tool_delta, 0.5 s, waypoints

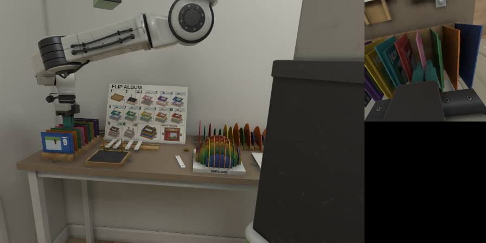R -485 301 937, 0 100 -3, -6 -3 -100, 7. Base. Camera 372, 1 25 97, 100 -4 0

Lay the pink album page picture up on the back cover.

R527513380524504464493 B500500500
